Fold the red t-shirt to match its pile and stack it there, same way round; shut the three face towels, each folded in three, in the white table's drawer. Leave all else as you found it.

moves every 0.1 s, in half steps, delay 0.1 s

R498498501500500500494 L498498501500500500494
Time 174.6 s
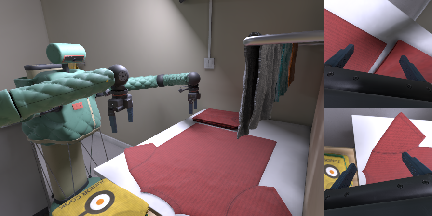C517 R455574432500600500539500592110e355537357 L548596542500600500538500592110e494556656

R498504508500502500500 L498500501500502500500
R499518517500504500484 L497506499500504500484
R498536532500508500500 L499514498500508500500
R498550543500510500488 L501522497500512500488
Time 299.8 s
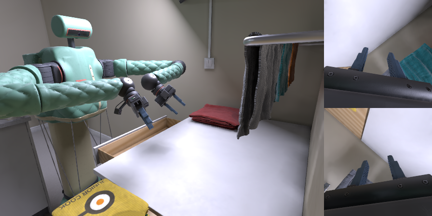C517 R487568417554561441500569572046e367524362 L522568467573560466568431524047e527525603

R529500475466486495500 L529500459503518466500
R531500474466486495500 L527500460503518466500
R531500474466488495500 L530498461503516466500
R532500476465488496500 L530502461503516466500
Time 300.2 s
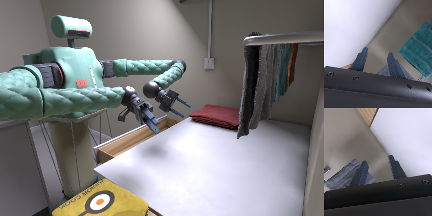C517 R494569411562543434497585553049e369524363 L529569458580542458552415514047e527524598

R532498476465488496500e516500504 L530500461503518466500e498500473
R533500473466486495500e515498505 L530500461503518466503e499496475
R532500471466486495500 L530498461503518466500
R534500470466486495500 L532502460503518466500
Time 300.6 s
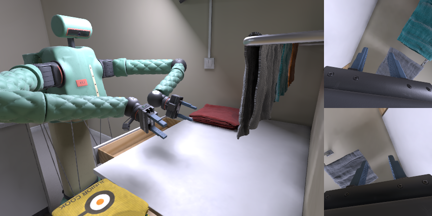C517 R501570405569524432497595530049e371524363 L536570449583523449530405506050e527523594

R536496471466488495500e507506500 L533498459503518466500e498504473
R538500470466488495500e514508503 L536500459503516466500e497504469
R540498466469490491500e523504507 L537496457498512466500e496512463
R541498464470494485500e530510510 L539498456493510469500e496528458
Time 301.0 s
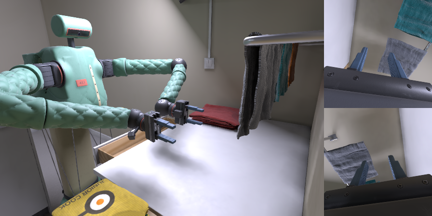C517 R509571398576505435500600506049e372524364 L543570440579504439506400502050e527522589

R545492463470496478500 L542494454484506470500e493540453
R547496465473498474503 L543498455478502471500e489554443
R548496459475500471500 L544494453474500469500e486554434
R551492457475500471500 L545492451474500469500e482554427
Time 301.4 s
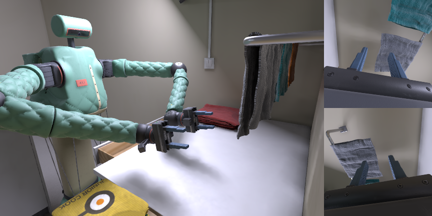C517 R521570388575476438519597485052e380528366 L554570428575476438481403515050e525531577

R552490455475500471500 L547490450473500472500e477552420
R555488455474500469500 L549490449473500472503e471554410
R555490455475500471500 L550488451475500471500e466554401
R553490456476500472500 L548490452476500472500e460554398
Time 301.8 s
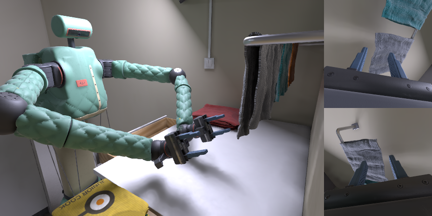C517 R531569380568453444537588470052e388533370 L563569418568453444464412530050e522538566

R543490462479500477500 L540490462479500477500
R531492474485500483500 L528492473485500483500
R514492489 L514492489492498491500
hold
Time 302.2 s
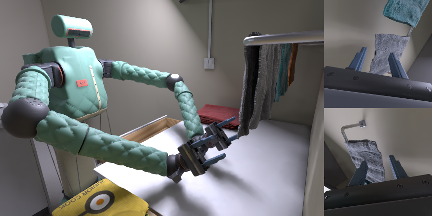C517 R540568372560436452550577459052e398538376 L572568410559436451451423541053e516545551

R498494504500500500500
hold
hold
hold
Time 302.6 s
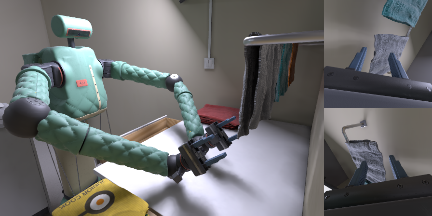C517 R540568372559436452550577459052e399539377 L571568410559436451450423541053e515546549

R502498503 L501498502
R503498505 L502496503
hold
hold
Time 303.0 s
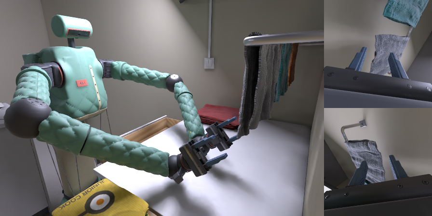C517 R541568372559436451550577460052e400539377 L572568410559436451450423541053e515546549

L498496504
hold
R501492502 L501494502
R505486497 L505488497
R511476491 L511480491
R518468487 L518470484
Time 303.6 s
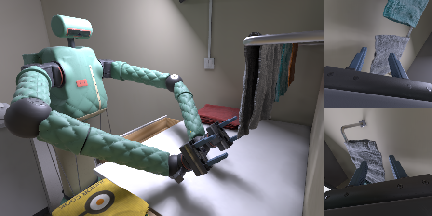C517 R541567372559436451550577460052e400539377 L573567410559436451450423541053e515546549

R522460482e527496514 L524464481
R522458482e528490516 L525462480
R522458482 L525464480
R522460482 L523462479
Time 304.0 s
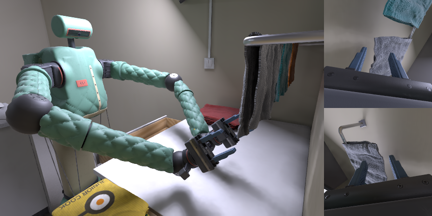C517 R546561368559436451550577459052e401535378 L578561406559436451450423541053e514543545

R522460482 L523464479
R524458481 L524462478
R520462483 L522464482
R516470488 L517472485
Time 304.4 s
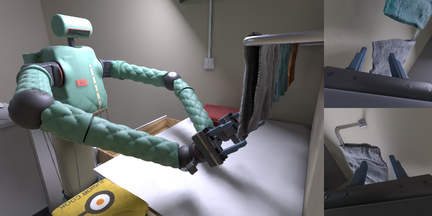C517 R551553363559436451550577459052e403532378 L583554400559436451450424541053e512541540

R510478494 L512480493
hold
hold
hold
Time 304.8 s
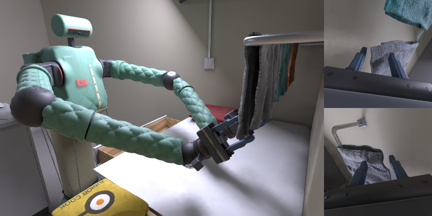C517 R554549361559436451550577460052e404531379 L586550398559436451450423541053e511540537

L498496504
hold
hold
R498494504
hold
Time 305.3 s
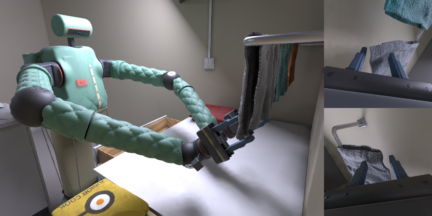C517 R553549361559436451550577460052e404531379 L586550398559436451450423541053e511540537

R498494504
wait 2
R499496505500500500492 L498496504500500500492
hold
R499496503
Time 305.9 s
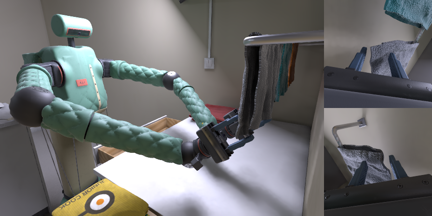C517 R553549361559436451550577460052e404531379 L586550398559436451450423541050e511540537

hold
hold
R498496504500500500493 L498496504500500500492
hold
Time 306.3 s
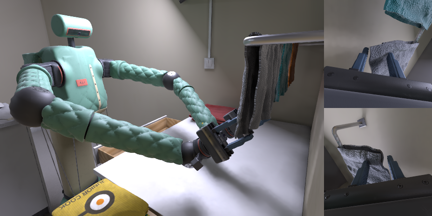C517 R553549361559436451550577460037e404531379 L586550398559436451450423541037e511540537

hold
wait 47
R499496503499500498492 L498498504498500501493
Re524508516
R500496504 Le482514474
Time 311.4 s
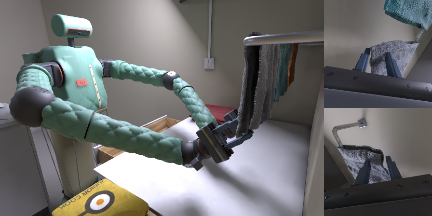C517 R553549361559436451550576460036e404531379 L586550398560436452451423541037e511540537

L500496504
hold
hold
hold
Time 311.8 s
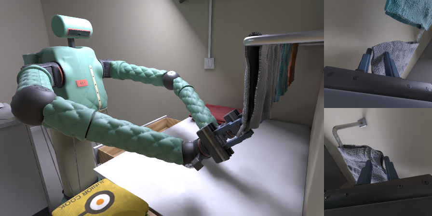C517 R553549361559435451550576460029e405530379 L586550398560436452451423541030e511539537

L498496504
hold
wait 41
R498496504498500501492 L498496504500500500492
hold
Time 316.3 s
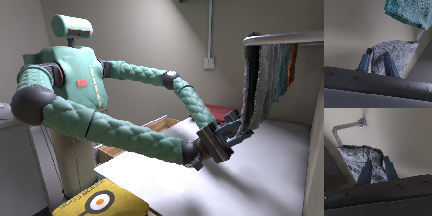C517 R553549361559435451550576459029e405530379 L586550398560436452451423541030e511539537

hold
hold
R499494503500500500493 L499496503500500500492
hold
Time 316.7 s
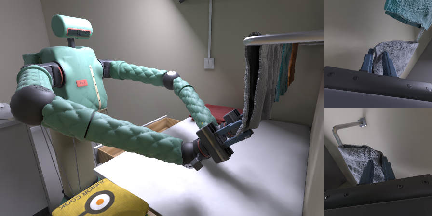C517 R553549361559435452550576459021e405530379 L586550398560436452451423541022e511539537

L498496504
hold
hold
hold
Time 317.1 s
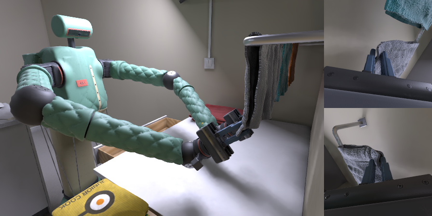C517 R553548361559436452550576459014e404530379 L586550398560436452451423541014e511539537

hold
hold
hold
hold
hold
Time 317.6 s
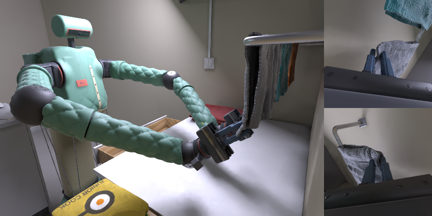C517 R553548361559436452550576459014e404530379 L586550398560436452451423541014e511539537

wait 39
R499496503500500500493 L498496504499500498493
R499496503500500500493 L498496504499500498493
R498496504500500500493 L498496504500502500493
R499496505500500500494
L499496505500500500495
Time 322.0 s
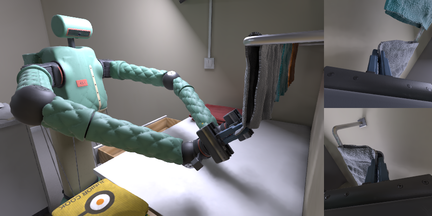C517 R553549361559436452550577459005e404530379 L586550398559436452450424541005e511539537

hold
hold
hold
hold
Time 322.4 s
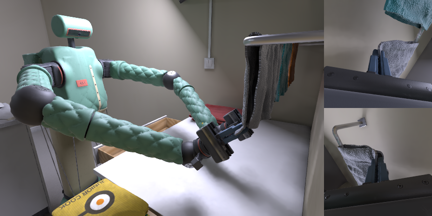C517 R553549361559436451550577459004e405530379 L586550398559436451450423541003e511539537

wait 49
L498494504
hold
hold
L499496505
hold
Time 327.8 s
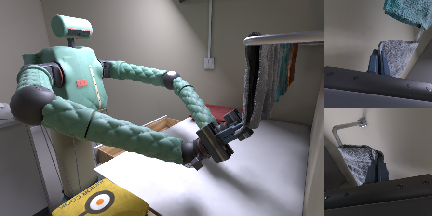C517 R553549361559436451550577459004e404530379 L586550398559436451451423541003e511539537

hold
R490494511501500502500 L488492512501500502500
R479488520503500505500 L476486522505500504500
R466480530508500509500 L462476534508500509500
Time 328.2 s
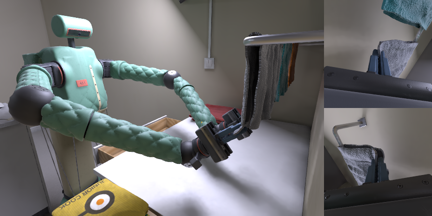C517 R552549362560437451549577460004e404530378 L584550399560437451451423540003e512538538

R457474540510500513500e468482482 L451468546510500513500e530472554
R448470545511500514500e464480480 L444464550510500513500e528466562
R450466544510500513500e465476484 L446462549512500512500e524468555
R451468543510500513500 L448464545513502513500e520468553
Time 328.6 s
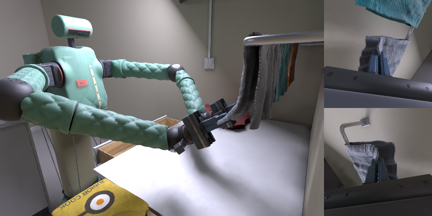C517 R543543370565446447542584466004e394524373 L574544408565446447458416535003e519530554

R451462543510500513500 L450460544513502513500
R451460543512500512500 L450458544510500513500
R451454543512500512500e485496495 L450454544510500513500e511466542
R452450545511500514500e468470489 L451450543510500513500e508458540
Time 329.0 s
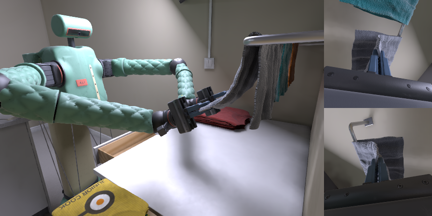C517 R532536378570457443534590473004e383517368 L563536416570457443467410528003e524521568

R450448544511500514500e467462492 L452446545511500514500e509456541
R449442543510500513500e467464492 L451448543511500514500e505460539
R451444543510500513500e473470493 L453446542513500513500e502458538
R455446541510500513500e474472495 L455448541512500512500e501460532
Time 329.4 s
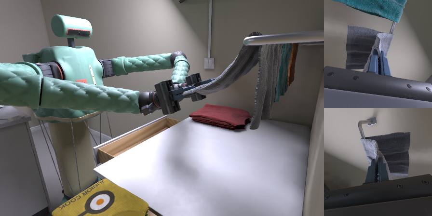C517 R522526387573469440524595480004e374509365 L553526425573469440476405520003e525510579

R456446543512500512500e477470497 L455444541510500513500e499456529
R457444540512500512500e477470497 L457446540510500513500e497456530
R457440540510500513500e478468499 L456442539510500513500e496456528
R456438539510500513500e479466501 L457438540510500513500e494454529
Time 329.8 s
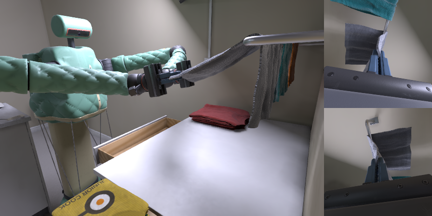C517 R511514396576482438514598489004e365500363 L542514434576482437486402512003e525497590

R457440538510500513500e480466502 L457438540511500514500e493452527
R458440539510500513500e483466503 L458440539513500513500e490452527
R457442540511500514500e484466505 L458442539512500512500e489454525
R457444540511500514500e486468504 L457446540510500513500e487456524
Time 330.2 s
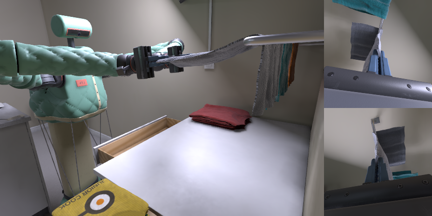C517 R503503402577492437506600495004e360494363 L535503440577492436494400505003e523488596

R453444542512500512500e487468506 L453446542511500514500e487454524
R451448543512500512500e487468506 L450448544511500514500e486456527
R449450547511500514500e488466507 L448448545511500514500e485456525
R447452548511500514500e491468508 L449454547513500513500e482460525
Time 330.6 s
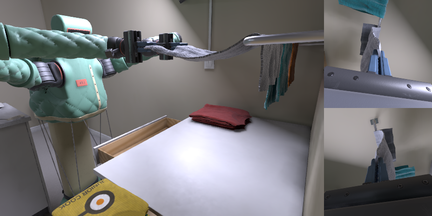C517 R492492411577506437495600504004e354484365 L523492449577506436505400496003e519475604

R447452548511500514500e491468508 L447454548514500515500e482460528
R447458548514500515500e492468510 L446458549512500516500e482462528
R447462548514500515500e492468510 L447460548512500516500
R445464552515502517500 L447464551515500517500
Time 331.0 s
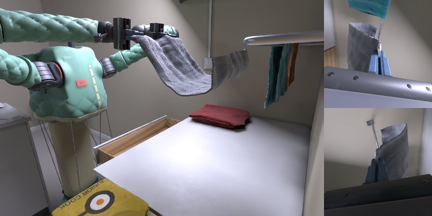C517 R482484420576519438486598512004e351478366 L513484458576518437514402489003e515467610

R444466555517502520500 L446468554519500519500
R455474549514500520500 L453474550516500518500
R467480539511500514500 L465480540511498514500
R481488523507500508500 L481488523508498509500
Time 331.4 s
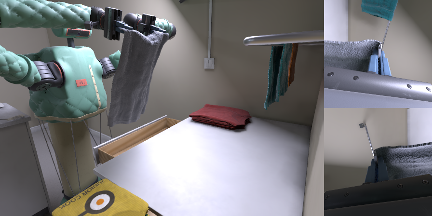C517 R472479429573534440473594522004e349471368 L503478467572534440526406478003e511459616

hold
R498498501
hold
R498496504
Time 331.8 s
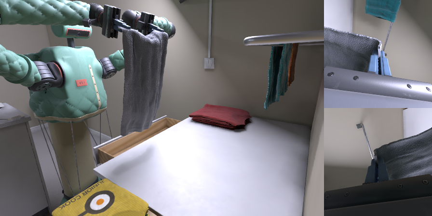C517 R470478430572537441471593524004e349470369 L502478469572538441529407476003e510458617

L496496505
hold
R497496507 L496496505
hold
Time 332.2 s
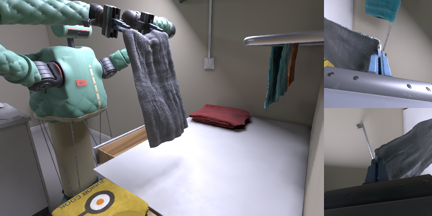C517 R470478431572537441471593524004e349470369 L501477469572538441529407476003e510458617

hold
hold
hold
hold
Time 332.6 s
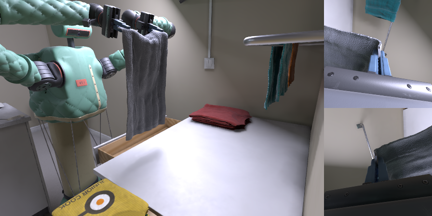C517 R470478431572537441471593524004e349470369 L501477469572538441529407476003e510458617

hold
hold
hold
hold
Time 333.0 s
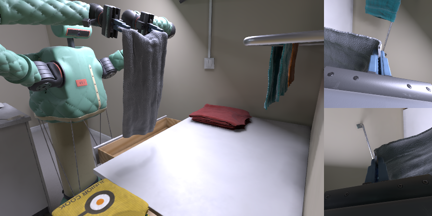C517 R470478431572537441471593524004e349470369 L501477469572538441529407476003e510458617

hold
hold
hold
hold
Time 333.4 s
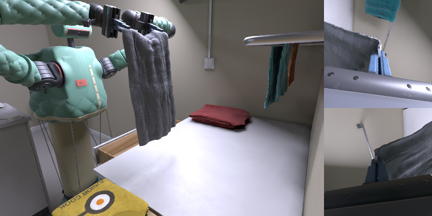C517 R470478431572537441471593524004e349470369 L501477469572538441529407476003e510458617

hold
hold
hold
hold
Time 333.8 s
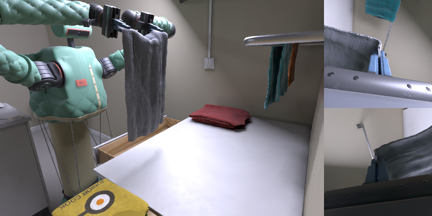C517 R470478431572537441471593524004e349470369 L501477469572538441529407476003e510458617

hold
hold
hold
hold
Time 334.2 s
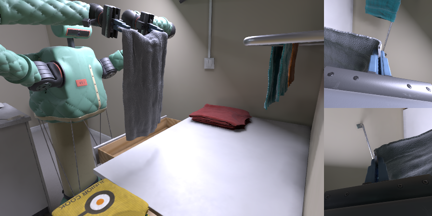C517 R470478431572537441471593524004e349470369 L501477469572538441529407476003e510458617

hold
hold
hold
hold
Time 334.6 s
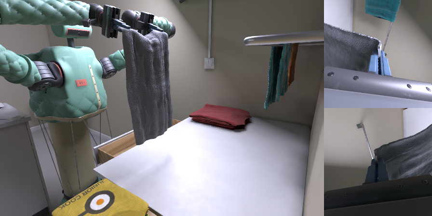C517 R470478431572537441471593524004e349470369 L501477469572538441529407476003e510458617

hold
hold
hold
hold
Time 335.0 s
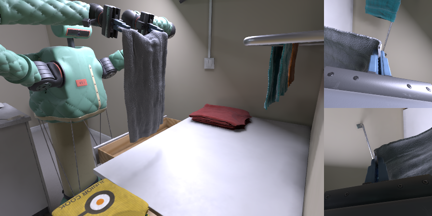C517 R470478431572537441471593524004e349470369 L501477469572538441529407476003e510458617

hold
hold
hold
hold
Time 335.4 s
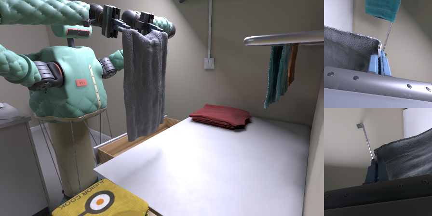C517 R470478431572537441471593524004e349470369 L501477469572538441529407476003e510458617

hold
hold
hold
R514498501501500502500e515500502 L514500501
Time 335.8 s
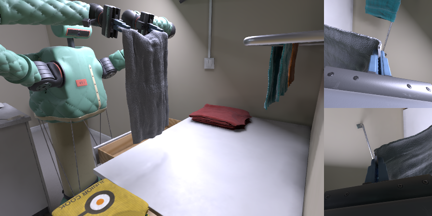C517 R470478431572537441471593524004e349470369 L501477469572538441529407476003e510458617

R532500495502500503500e525500503 L533502496502500503500
R553502491503500505500e538502505 L553504491503500505500e510520501
R567506487505500504500e548506506 L566506486503502505500e512520500
R572508484505500504500e551506507 L572508484503500505500
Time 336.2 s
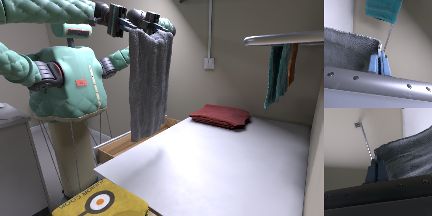C517 R478479429571540442469592526004e353469370 L509478467571540442531408474003e511459618

R571508483503500505500 L570510484504500507500
R568510485504500507500 L567510483506500506500
R567510483506500506500 L567510483505500504500
R567512483505498504500 L567512483503500505500e513522483
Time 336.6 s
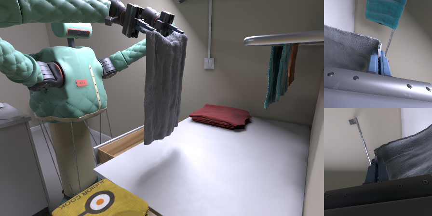C517 R496482425568546443464589529004e365470372 L526481463569546444535411471003e513464617

R568514480505500504500 L569516482504500507500e511520479
R569514482505500504500e554508512 L568516480506500506500e512520474
R569516479504500507500e554510512 L568516480506500506500e513524471
R573518477504500507500e558514514 L573516477506500506500e514524466
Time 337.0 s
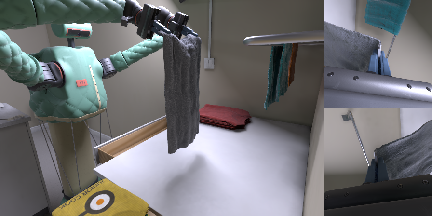C517 R511485420566551445461586532004e374471375 L541486458566551445539414468003e515467614

R578520474506500506500e561518517 L578520474504500507500e514526461
R581520472506500506500e564520517 L580520470504500507500e513524455
R578522471506500506500e565522519 L578522471506500506500e513526452
R577524472506498506500e565524519 L577526472507500508500e513528448
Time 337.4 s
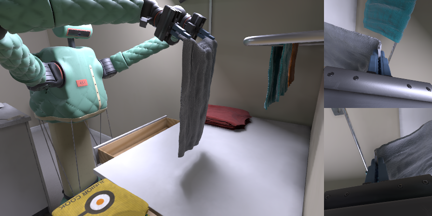C517 R526490415564556447457583535004e382473377 L557490453564556447543417465003e516470609

R569528475506498506500e562524518 L569528475506500506500e511528449
R558530479506500506500 L558530479506500506500e510526452
R545534485506500506500 L546534484506500506500
R525540492507500508500 L525538492507500508500
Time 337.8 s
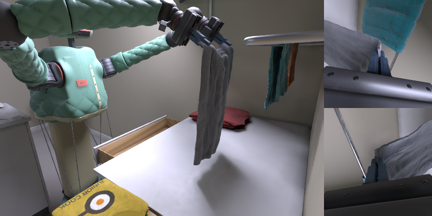C517 R540497410561561450453579539004e393476381 L571497448561561450547421461003e518474602

R508546498508500509500 L509548499508500509500
R492560510508500509500 L489558509508500509500
R478570518508500509500e514534496 L478568518509500511500e511532491
R471568525509500511500e509530495 L471570525510500513500e510528497
